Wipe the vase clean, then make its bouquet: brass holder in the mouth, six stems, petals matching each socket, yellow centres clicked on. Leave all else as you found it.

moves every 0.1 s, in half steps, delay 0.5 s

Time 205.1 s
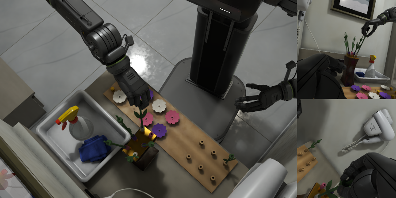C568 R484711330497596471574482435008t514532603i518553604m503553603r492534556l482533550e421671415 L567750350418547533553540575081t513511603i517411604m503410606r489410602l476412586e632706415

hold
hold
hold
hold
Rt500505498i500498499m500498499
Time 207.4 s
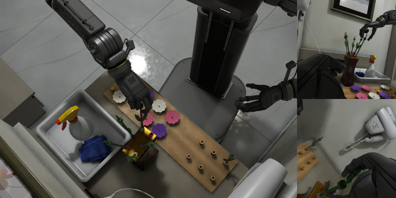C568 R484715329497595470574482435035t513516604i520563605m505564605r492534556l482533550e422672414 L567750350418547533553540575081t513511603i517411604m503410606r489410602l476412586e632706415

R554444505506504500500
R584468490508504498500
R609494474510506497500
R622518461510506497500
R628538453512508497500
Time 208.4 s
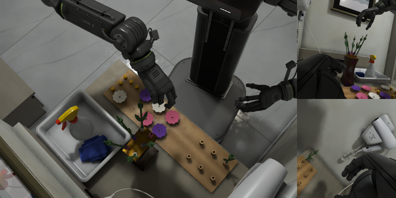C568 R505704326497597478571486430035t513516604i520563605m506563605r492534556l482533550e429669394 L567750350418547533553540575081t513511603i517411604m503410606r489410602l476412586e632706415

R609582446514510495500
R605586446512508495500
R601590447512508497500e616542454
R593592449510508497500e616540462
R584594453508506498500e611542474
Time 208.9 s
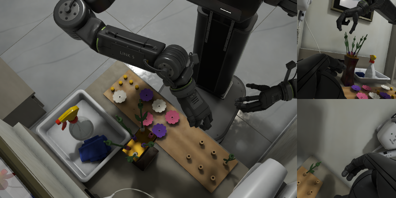C568 R529717315498599489566493425035t513516604i520563605m506563605r492534556l482533550e448677373 L567750350418547533553540575081t513511603i517411604m503410606r489410602l476412586e632706415

R566590464506504498500e596554493
R541580478e570556506
R520560491
R506536498
R500518502500502500500
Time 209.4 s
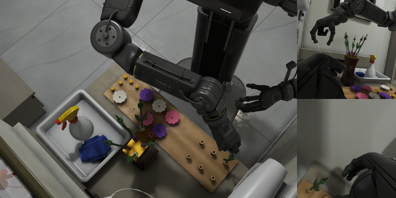C568 R549735303499600498561499421035t513516604i520563605m506563605r492534556l482533550e471686363 L567750350418547533553540575081t513511603i517411604m503410606r489410602l476412586e632706415

R498506502
hold
hold
R498512502t500502500i500498500m500498500
R498528502i500499500m499500500
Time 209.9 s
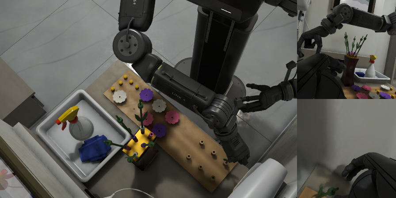C568 R554747300500600500561500420035t513516604i520563605m506563605r492534556l482533550e481694364 L567750350418547533553540575081t513511603i517411604m503410606r489410602l476412586e632706415

R500542502t500506500i500497500m500498500r500500499l500500499
R500548502t500503500i500497500m500497500
R500546502t500503500i500498500m500498500
R498538502t500499500e515524513
R498524502t500502500i500499500
Rt500507499i500497500m500497500r500500499l500500499
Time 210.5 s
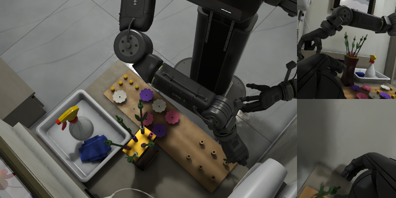C568 R554750300500600500560500420032t513517604i520562605m505563605r492534556l482533550e482695365 L567750350418547533553540575081t513511603i517411604m503410606r489410602l476412586e632706415

Rt500501500i501500500m500500501r500500501l500500501
Rt500498500i500501500m500499500
hold
hold
Rt500503501i499498501m499498501
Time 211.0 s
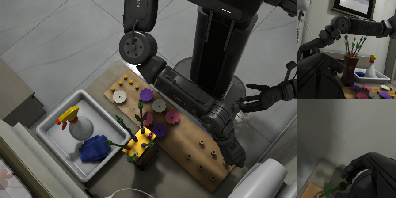C568 R554757300500600500560500420026t513521604i520559605m505560605r492533555l482533550e484699367 L567750350418547533553540575081t513511603i517411604m503410606r489410602l476412586e632706415

Rt501509499i499495499m499495499
Rt501510498
Rt501510498i500495499m499495498
Rt501509498i500495499m499495498
Rt501508498
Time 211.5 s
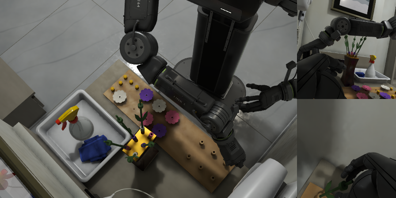C568 R554758300500600500560500420025t513521604i519559605m505559605r492533556l482533550e484699367 L567750350418547533553540575081t513511603i517411604m503410606r489410602l476412586e632706415

Rt500509497i499495499m500495498
Rt500510497
hold
hold
R498478502
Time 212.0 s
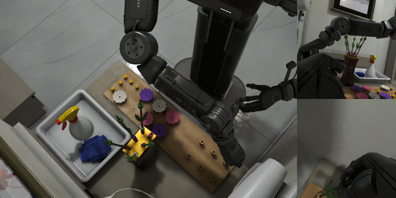C568 R554758300500600500560500420009t514531603i519553604m503553604r492533556l482533550e484699367 L567750350418547533553540575081t513511603i517411604m503410606r489410602l476412586e632706415

R498454504
R490428507498498502500
R480412509498496504500
R465398514498494506500
R451388519499492510500
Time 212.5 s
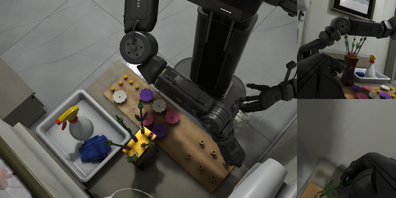C568 R554757300500600500560500420008t514532603i519553605m503553604r492533556l482533550e484699367 L567750350418547533553540575081t513511603i517411604m503410606r489410602l476412586e632706415

R439382525499490512500e429434490
R431380528499488516500
R425384530499486516500
R422386532499486518500
R416392533497486518500e424406508
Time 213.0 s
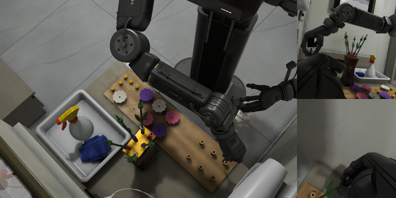C568 R549740302497600499562501422008t514532603i519553605m503553604r492533556l482533550e476693365 L567750350418547533553540575081t513511603i517411604m503410606r489410602l476412586e632706415

R410396535497486518500e421386514
R404404535497486518500e419378524
R398412537499486518500
R390426540499488516500
R386444540501488514500
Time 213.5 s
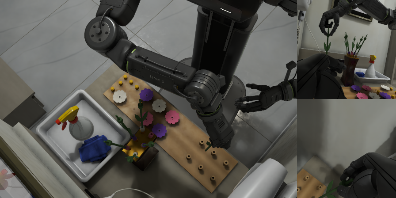C568 R536719306488599497568506427008t514532603i519553605m503553604r492533556l482533550e464682365 L567750350418547533553540575081t513511603i517411604m503410606r489410602l476412586e632706415

R394474534501490512500
R411504525
R437528515500496506500
R462538508
R480530503
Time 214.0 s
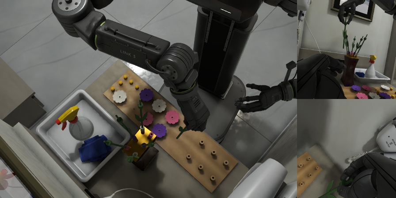C568 R514701314476597493573513433008t514532603i519553605m503553604r492533556l482533550e445660373 L567750350418547533553540575081t513511603i517411604m503410606r489410602l476412586e632706415

R492518500
hold
hold
hold
R500500504
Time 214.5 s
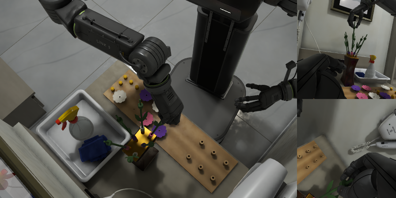C568 R501704317472596492575517436008t514532603i519553605m503553604r492533556l482533550e437662381 L567750350418547533553540575081t513511603i517411604m503410606r489410602l476412586e632706415

R502502506
R504506508
R505506510
R502506508
R500504506
R498504504
R498504502
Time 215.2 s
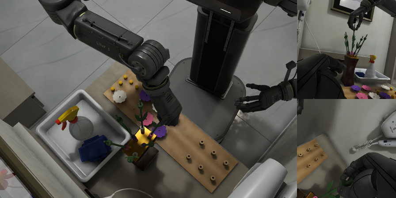C568 R501706317472596492575517436008t514532603i519553605m503553604r492533556l482533550e437663381 L567750350418547533553540575081t513511603i517411604m503410606r489410602l476412586e632706415

R498504502
R498504502
R498504502
R498506502
R498506502
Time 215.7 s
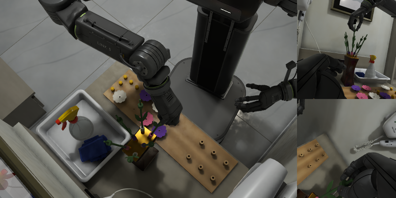C568 R501707318472596492575517436008t514532603i519553605m503553604r492533556l482533550e437664381 L567750350418547533553540575081t513511603i517411604m503410606r489410602l476412586e632706415

R498506502
R496508502500500498500
R494510500
R490510501500500496500
R490510501500500496500
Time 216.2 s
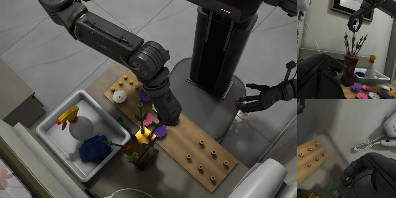C568 R501708318472596492575517436008t514532603i519553605m503553604r492533556l482533550e437664381 L567750350418547533553540575081t513511603i517411604m503410606r489410602l476412586e632706415

R490510501502500496500
R492512500502500496500
R494512500
R494512500e496498504
R496512500e498500502
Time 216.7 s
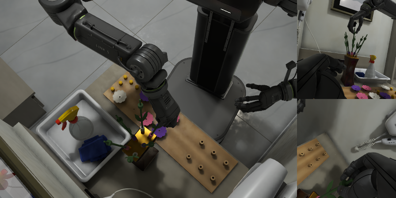C568 R500710317473596492575516436008t514532603i519553605m503553604r492533556l482533550e436665382 L567750350418547533553540575081t513511603i517411604m503410606r489410602l476412586e632706415

R496510502
hold
hold
hold
hold
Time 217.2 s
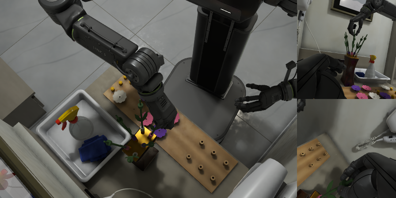C568 R498713317475597493575515436008t514532603i519553605m503553604r492533556l482533550e436667383 L567750350418547533553540575081t513511603i517411604m503410606r489410602l476412586e632706415

Rt500505498i500497499m500497499
Rt500501500i500499500m500499500
Rt500499500i500501500m500501500
Rt500499500i500502500m500502500
Rt500498500i500503500m500503500
Rt500497500i500503500m500503500
Rt500489500i500508500m500508500
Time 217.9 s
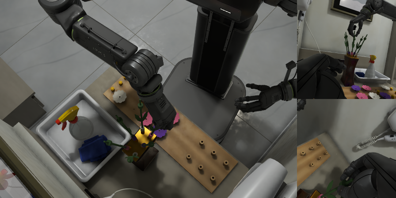C568 R498714317475597493575515436009t514531603i519553605m503553604r492533556l482533550e435667384 L567750350418547533553540575081t513511603i517411604m503410606r489410602l476412586e632706415

Rt499483501i500513500m501514501
Rt499479501i501517500m502518501
Rt499480500i501516500m502517501
Ri501509500m501510500
Rm501503500
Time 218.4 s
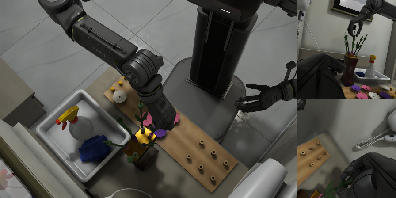C568 R498714317475597493575515436015t514529604i519556605m503556604r492533556l482533550e435667384 L567750350418547533553540575081t513511603i517411604m503410606r489410602l476412586e632706415

Ri500501500
hold
hold
hold
R504490502
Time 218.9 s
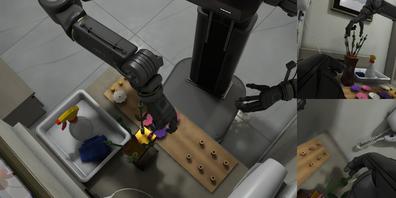C568 R498714317475597493575515436063t513502604i520578605m505579605r492533556l482533550e435667384 L567750350418547533553540575081t513511603i517411604m503410606r489410602l476412586e632706415

R508470506
R514452507
R519440513498502500500
R523444525498506498500
R524462545500512496500
R522490567500518494500
R514524583500524494500
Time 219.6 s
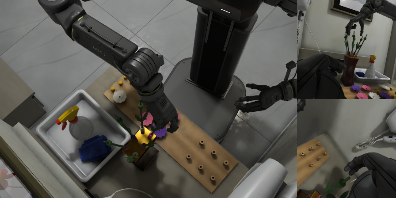C568 R499711317475597493575515436064t513501604i520578605m505578605r492533556l482533550e436666383 L567750350418547533553540575081t513511603i517411604m503410606r489410602l476412586e632706415

R505556590498532492500
R493582587497538490500
R482600575497542488500
R473608560497544488500e479576563
R468612546499546488500e485576563
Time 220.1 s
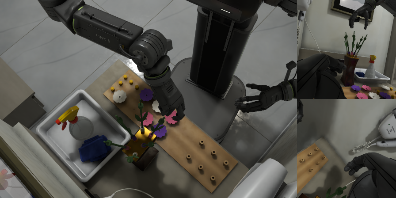C568 R503705326477597494570512430064t513501604i520578605m505578605r492533556l482533550e434663385 L567750350418547533553540575081t513511603i517411604m503410606r489410602l476412586e632706415

R466614534497546488500e489574565
R461614526497546488500
R459614518497546488500
R457616514497546488500
R456620510497546488500
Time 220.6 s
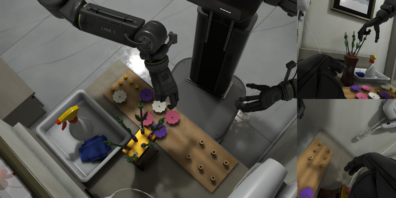C568 R500724340483599498548506412064t513501604i520578605m505578605r492533556l482533550e430677396 L567750350418547533553540575081t513511603i517411604m503410606r489410602l476412586e632706415

R454624504497546488500
R454626500497544490500e520558543
R458628498497540490500e526554533
R464624496498534492500e529552522
R472612495498528494500e531550516
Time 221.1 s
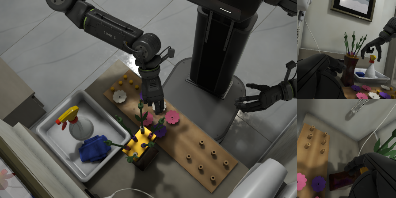C568 R493745343491600501521502402064t513501604i520578605m505578605r492533556l482533550e430689407 L567750350418547533553540575081t513511603i517411604m503410606r489410602l476412586e632706415

R482590497498518496500e528542508
R492564498498510498500e522528505
R498536500
hold
hold
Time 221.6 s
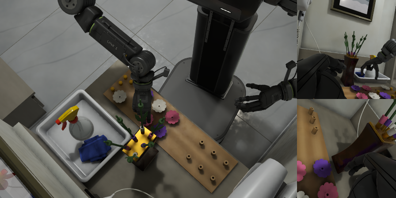C568 R485771343499600501493501400064t513501604i520578605m505578605r492533556l482533550e434701415 L567750350418547533553540575081t513511603i517411604m503410606r489410602l476412586e632706415

hold
hold
R500510500
R500522500
R500528500
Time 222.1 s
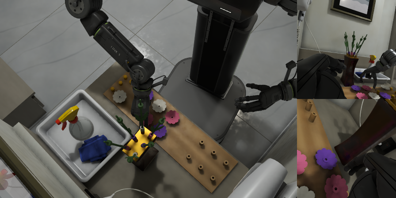C568 R483781343500600500486500401064t513501604i520578605m505578605r492533556l482533550e438707416 L567750350418547533553540575081t513511603i517411604m503410606r489410602l476412586e632706415

R500528500
hold
hold
hold
hold
Rt501508501i498496501m498496500
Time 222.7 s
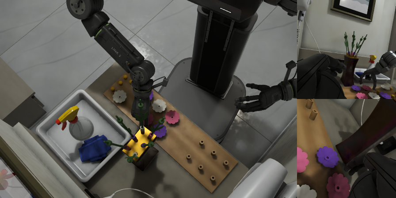C568 R483784343500600500487500401064t513501604i520578605m505578605r492533556l482533550e440708416 L567750350418547533553540575081t513511603i517411604m503410606r489410602l476412586e632706415

Ri499496500
Rt501508501m498496500
Rt501506500i500496500m499497500
Ri499496500m500497500
Rm500497500
Rt500504500i499496500m500497500
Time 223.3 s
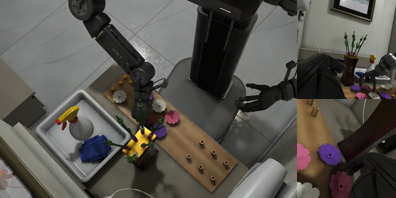C568 R483786343500600500487500401059t513504605i519576606m504576605r492533556l482533550e440709416 L567750350418547533553540575081t513511603i517411604m503410606r489410602l476412586e632706415

Rm500496500
hold
Ri500497500m500498500
hold
hold
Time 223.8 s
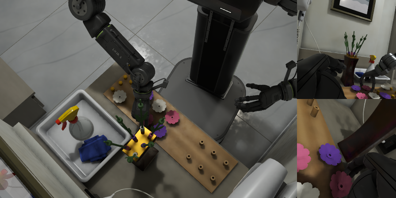C568 R483786343500600500487500401050t514509605i518572605m503572605r492533556l482533550e440709416 L567750350418547533553540575081t513511603i517411604m503410606r489410602l476412586e632706415

R500476502
R498450502500500498500
R494414504e464460506
R490390507502500494500e454446508
R486370509504500494500e448434509
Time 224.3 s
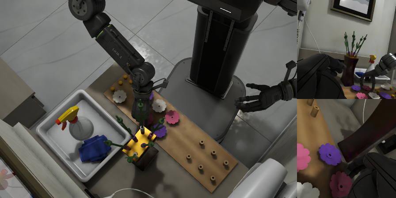C568 R483786343500600500487500401049t514509605i518571606m503571606r492533556l482533550e440709416 L567750350418547533553540575081t513511603i517411604m503410606r489410602l476412586e632706415

R484362507504500492500e448428511
R482358505504498492500
R480358501503498490500
R476358495505498490500
R474358491505498488500
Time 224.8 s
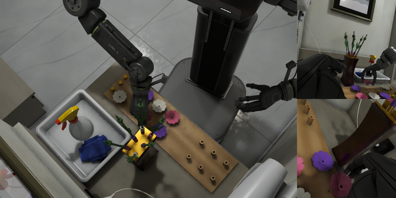C568 R483775343501600500486500401048t514510605i518571606m503571606r492533556l482533550e436704417 L567750350418547533553540575081t513511603i517411604m503410606r489410602l476412586e632706415

R471360486505498488500
R471360480505498488500e474420499
R468364470505500488500e479420489
R466366462503500488500e485426485
R461370450503500488500
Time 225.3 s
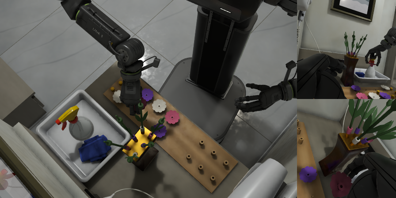C568 R478745343508600502487503401048t514510605i518571606m503571606r492533556l482533550e425687420 L567750350418547533553540575081t513511603i517411604m503410606r489410602l476412586e632706415

R459376440503498488500
R456386428503498488500
R455396416503498488500
R455412402503500490500
R454430390503500490500
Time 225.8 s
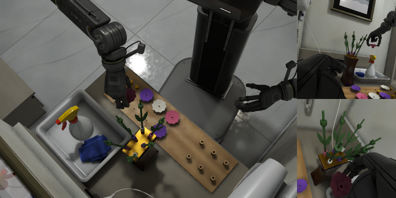C568 R472717338516599505488507401047t514510605i518571606m503571606r492533556l482533550e421672419 L567750350418547533553540575081t513511603i517411604m503410606r489410602l476412586e632706415

R456458382502500492500
R462486382502500492500
R475518399
R488542423500500496500
R502556456e522520465
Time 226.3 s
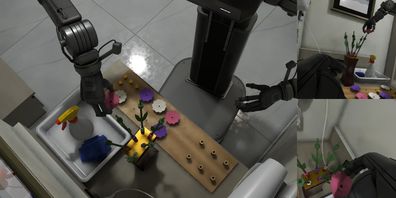C568 R463696322524597509490511401047t514510605i518571606m503571606r492533556l482533550e423664407 L567750350418547533553540575081t513511603i517411604m503410606r489410602l476412586e632706415

R507556480e511520485
R508540496
hold
hold
hold
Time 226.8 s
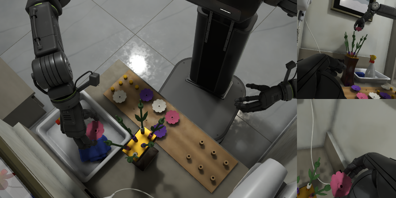C568 R457696301529595511491514401047t514511605i518571606m503571606r492533556l482533550e430666392 L567750350418547533553540575081t513511603i517411604m503410606r489410602l476412586e632706415

hold
hold
R502502504
R504506504
R506508504
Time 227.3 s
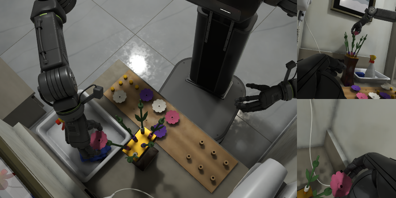C568 R457702300529595510491513401047t514511605i518571606m503571606r492533556l482533550e430667391 L567750350418547533553540575081t513511603i517411604m503410606r489410602l476412586e632706415

R506508502
hold
R502504502
R502504504
R502504504
R502504504
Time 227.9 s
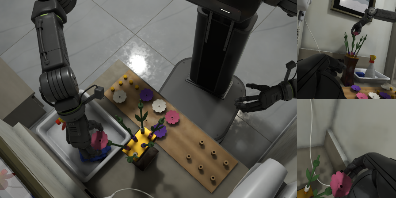C568 R458703300529595510491513401047t514511605i518571606m503571606r492533556l482533550e430668391 L567750350418547533553540575081t513511603i517411604m503410606r489410602l476412586e632706415

hold
R502502502
hold
hold
hold
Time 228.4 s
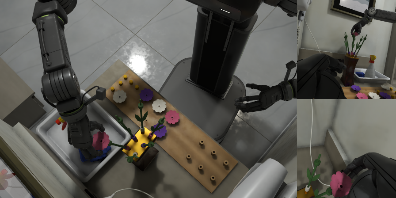C568 R458704300529595510491513401047t514511605i518571606m503571606r492533556l482533550e430668391 L567750350418547533553540575081t513511603i517411604m503410606r489410602l476412586e632706415

R502500504
R502504504
R504508504
R504512504
R506512504
R506512504
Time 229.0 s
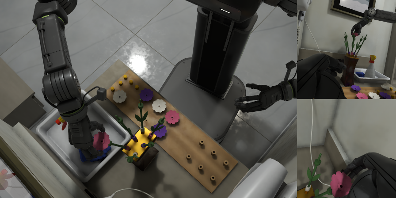C568 R459705300529595510491513401047t514511605i518571606m503571606r492533556l482533550e430669391 L567750350418547533553540575081t513511603i517411604m503410606r489410602l476412586e632706415

R504512504
R504512504
R504512504
hold
hold
